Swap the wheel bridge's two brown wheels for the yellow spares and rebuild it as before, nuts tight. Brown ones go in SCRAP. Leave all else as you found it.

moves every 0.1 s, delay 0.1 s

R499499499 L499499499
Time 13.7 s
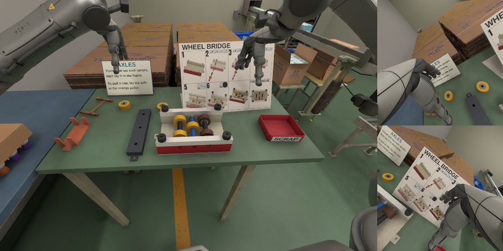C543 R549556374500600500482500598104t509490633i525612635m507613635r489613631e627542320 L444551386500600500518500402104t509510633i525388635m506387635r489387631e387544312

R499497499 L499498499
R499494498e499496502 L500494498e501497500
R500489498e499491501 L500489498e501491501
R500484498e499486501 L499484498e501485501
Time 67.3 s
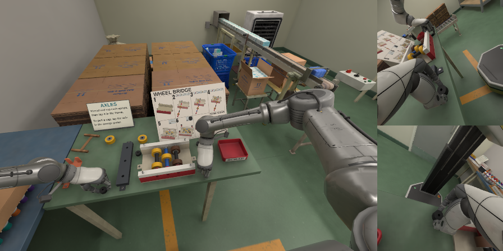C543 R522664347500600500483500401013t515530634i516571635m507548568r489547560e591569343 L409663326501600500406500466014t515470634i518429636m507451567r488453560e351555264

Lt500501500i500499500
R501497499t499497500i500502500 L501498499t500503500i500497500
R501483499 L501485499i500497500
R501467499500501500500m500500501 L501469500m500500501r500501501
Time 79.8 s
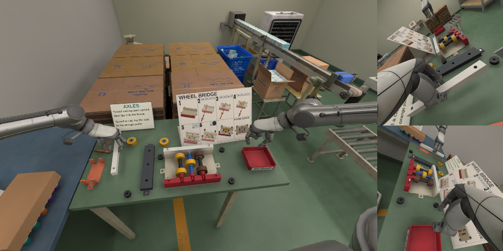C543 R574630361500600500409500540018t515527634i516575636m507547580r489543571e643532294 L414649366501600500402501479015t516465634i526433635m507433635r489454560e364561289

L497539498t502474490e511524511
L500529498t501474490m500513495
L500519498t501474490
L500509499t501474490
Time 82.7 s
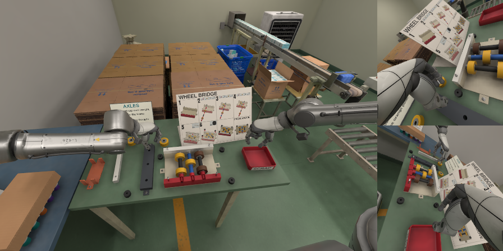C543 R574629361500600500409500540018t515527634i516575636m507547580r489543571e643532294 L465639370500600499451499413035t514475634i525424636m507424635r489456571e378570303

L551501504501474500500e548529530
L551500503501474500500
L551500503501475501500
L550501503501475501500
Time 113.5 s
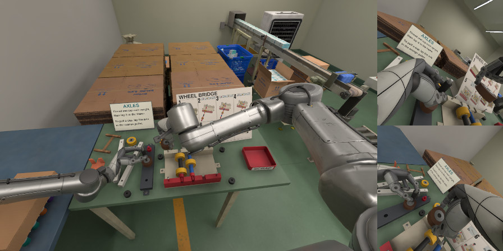C543 R485624359500600501446499584029t513519634i516578635m507548568r489545561e588566344 L452638356589530535537500407012t516464634i526436636m507435635r489453560e358574275

R555505503499507499500t501517497e547497481 L500471499t496483494
R555505503500508500500t501517497e545494479 L501471500t496483494
R555504503500508500500t501517497e545493476 L501471500t496483494
R554504503500507499500t501517497e542493474 L496473499500500500500t496483494m499508496
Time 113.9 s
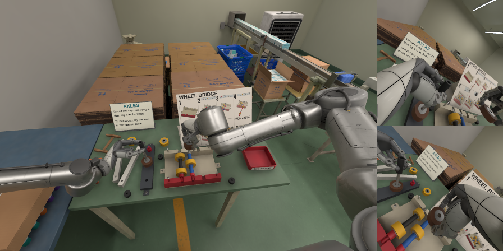C543 R508626360499600500456499590029t513519634i516578635m507548568r489547560e609564335 L452626356589530535537500407012t516464634i525436636m507435635r489453560e356564276

R555504503500507499500t501517497e541490471 L483477497t496483494
R554504503500507500500t501517497 L468484495t496483494
R554504502500507500500t501517497 L456492493t496483494m500508497
R554504502500507499500t501517497 L453498493t496483494
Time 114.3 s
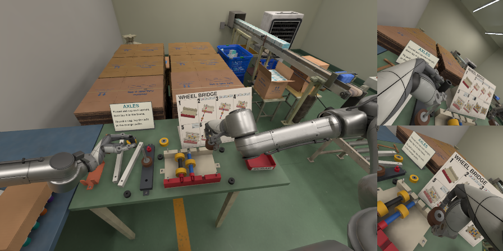C543 R532629362499600500466500594029t513519634i516578635m507548568r489547560e627560320 L439620355589530535537500407012t516464634i525436636m507435635r489453560e351556265

R553504503500508499500t501517497 L461500495t496483494
R554505504500508500500t501517497e527481467 L473500496t496483494
R555505504500507500500t501517497 L488499498t496483495
R555504504500507500500t501517497 L498499499t496483495
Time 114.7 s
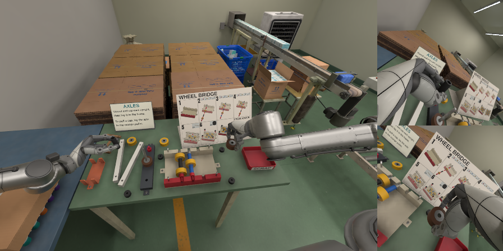C543 R556631364500600500476500597029t513519634i516578635m507548568r489547560e640552305 L427620353589530535536500407012t516464634i525436636m508435635r489453560e348556255

R555504503500508500500t501517497 Lt496483495
R554504503500508499500t501517497 Lt496483494
R553505503500507499500t501517497 Lt496483494
R552510503500507500500t501517497 Lt496483494
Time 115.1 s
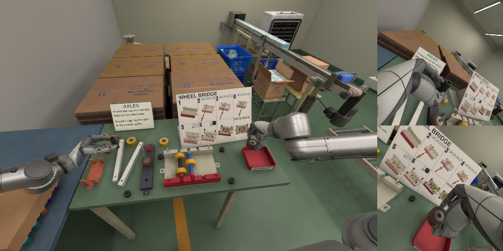C543 R579633366500600500487500599029t513519634i516578635m507548568r489547560e646544291 L427620353589530535537500407012t516464634i525436636m508435635r489453560e348556255

R548519502500507500500t501517497 Lt496483494m499508497
R539530502500505499500t501517497 Lt496483494
R523542501501503499500t501517497e500521506 Lt496483494
R509547500t501517497e498529512 Lt496483494
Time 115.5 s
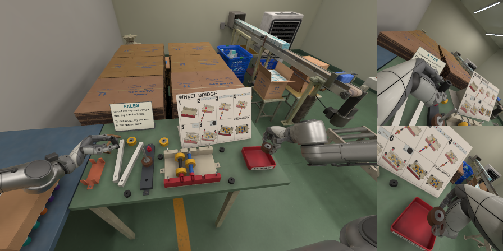C543 R596646367500600500495500600029t513519634i516578635m507548568r489547560e648547288 L427620354589530535537500407012t516464634i525436636m507435635r489453560e348556256

R502540499t500517497 Lt496483494
R500530498500500500500t500517497 Lt496483494
R499519498t500517497 Lt496483494
R499510499t500517497 Lt496483494
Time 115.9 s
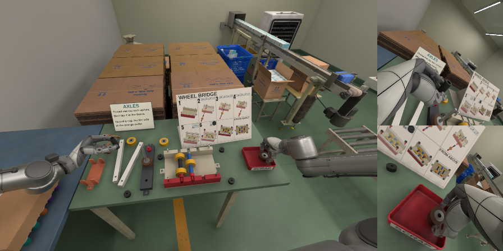C543 R597661367500600500495500600029t513519634i516578635m507548568r489547560e647557290 L427620353589530535537500407012t516464634i525436636m507435635r489453560e348556255

R499503499t500517497 Lt496483494
Rt500517497 Lt496483494
Rt500517497 Lt496483494
Rt500517497 Lt496483494
Rt500517497 Lt496483494
Rt500517497 Lt496483494
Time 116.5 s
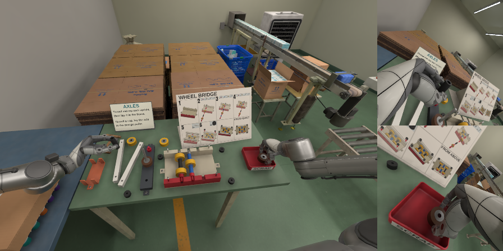C543 R597662367500600500495500600029t513519634i516578635m507548568r489547560e647558291 L427620353589530535537500407012t516464634i525436636m507435635r489453560e348556256

R499499499t500517497 Lt496483494
R498499499t500517497 Lt496483494
Rt500517497 Lt496483494
Rt500517497 Lt496483494
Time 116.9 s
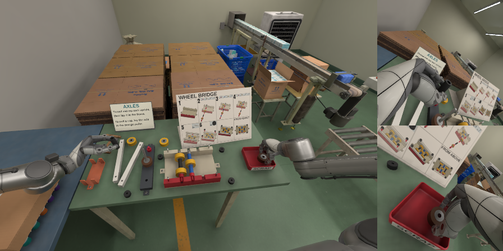C543 R596662367500600500495500600029t513519634i516578635m507548568r489547560e647558291 L427620353589530535537500407012t516464634i525436636m507435635r489453560e348556256

Rt500517497 Lt496483494
Rt500515498i502486497 Lt496483494
R500500499t500506499i501494499 Lt496483494
Rt500499500i499500500 Lt496484494
R500500499i500501500 Lt496484494
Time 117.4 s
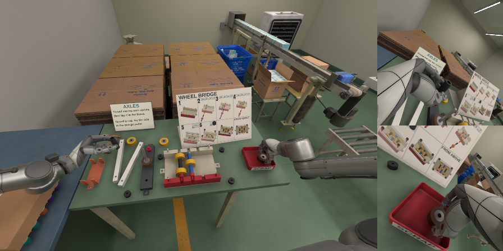C543 R596662367500600500495500600030t513517634i517579635m507548568r489547560e647558291 L427620354589530535537500407012t516464634i525436636m507435635r489453560e348556256

Ri500501500 Lt496483494
Rt500499500 Lt496483495i499507498
R500499499t500498500i500502500 Lt495483495
R500487499t499495500i500508500m500499502r500499502 Lt495483495
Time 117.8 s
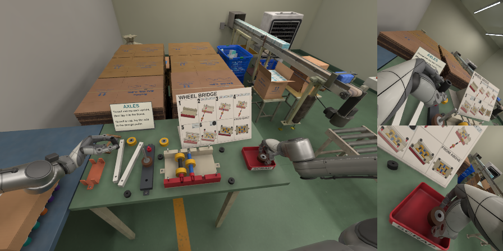C543 R596662367500600500495500600033t513516634i516581635m507548568r489547560e647558291 L427620354589530535537500407012t516464634i526436636m507435635r489453560e348556256

R500470499m500499506r500498506 Lt495483494
R497457498t500498500m500498508r500497507 Lt495483494
R493451498500500501500t500501500m500499508r500498507 Lt495483494
R481455498500499502500m500500506r500499505 Lt495484494
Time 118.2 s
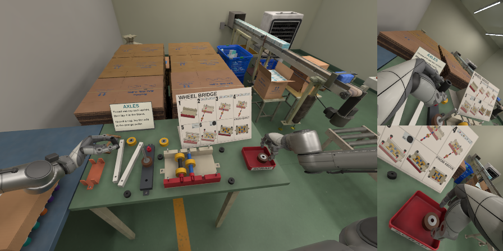C543 R595646367500600500495500600039t512512634i516588635m507546576r489544568e648547287 L427620353589530535537500407012t516464634i526436636m507435635r489453560e348556256

R467466498499498503500 Lt495484494
R456480497499498504500m500501502r500500502 Lt495484494
R450491497499497505500e491513522 Lt495484494
R448497497499497505500e489517527 Lt495484494
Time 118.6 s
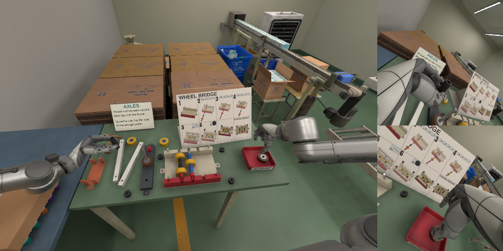C543 R577636366494600499492500600038t512513634i516588635m506547580r489544571e646546292 L427620354589530535537500407012t516464634i526436636m507435635r489453560e348556256

R448499496499497505500e488520528 L500499499t495484495
R448499496499497505500e486522530 Lt495484495
R448500496499498505500e482524531 Lt495484495
R448499497500498505500e481523530 Lt495483495
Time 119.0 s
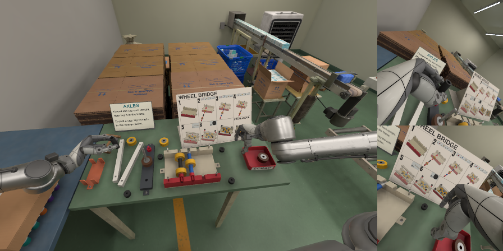C543 R554636365487599497488502599038t512513634i516588635m506547580r489544571e640555305 L427620354589530535537500407012t516464634i526437636m507435635r489453560e348556256

R448500496500497505500 Lt495483495
R448499496499497505500 Lt495483494
R448499496499497505500 Lt495483494
R449500496499497505500 Lt495483494
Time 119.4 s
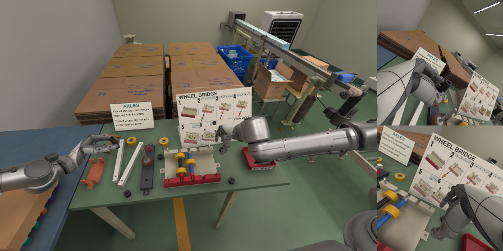C543 R531636363480598495484502599038t512513634i516588635m506547580r489544571e629566317 L427620353589530535537500407012t516464634i526436636m507435635r489453560e348556255

R449499497500497505500e468521527 Lt495484494
R448499497500498505500e465520527 Lt495484494
R448500496499498506500e464520524 Lt495484494
R449500496499497506500e462518522 Lt495484494
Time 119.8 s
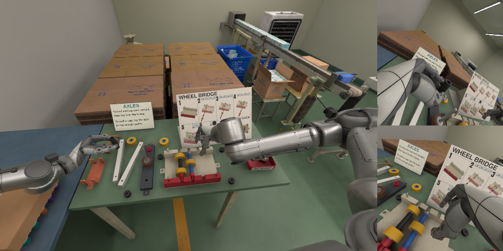C543 R507636362473596493480502598038t512513634i516588635m506547580r489544571e614575329 L427620353589530535537500407012t516464634i526436636m507435635r489453560e349556255

R449499496500497505500 Lt495484495
R449499496500497505500 Lt495484495
R449499497500498505500 Lt495484495
R450499497500498506500e459516513 Lt495484495
